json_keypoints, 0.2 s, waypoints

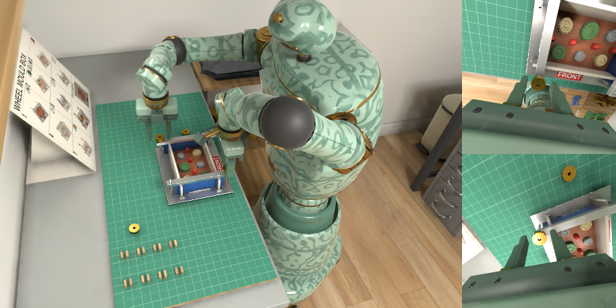R 506 -79 97, 1 -1 -100, -99 14 -1, 42. L 346 89 96, 0 0 -100, -5 -100 0, 42. Base. Camera 598 775 867, -25 -67 -70, -95 29 6
{"right": {"points": [505.2, -78.4, 217.1, 536.7, -83.7, 97.3, 475.2, -74.9, 96.9]}, "left": {"points": [346.3, 88.8, 216.2, 344.7, 57.5, 96.3, 347.9, 119.6, 96.2]}, "base": [0.0, 0.0, 0.000]}

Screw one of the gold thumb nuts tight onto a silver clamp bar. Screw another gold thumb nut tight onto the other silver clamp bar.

{"right": {"points": [506.3, -78.7, 213.2, 517.6, -76.4, 93.3, 496.1, -82.1, 93.2]}, "left": {"points": [347.1, 90.2, 212.3, 351.0, 79.7, 92.3, 343.2, 100.5, 92.3]}, "base": [0.1, 0.0, 0.000]}
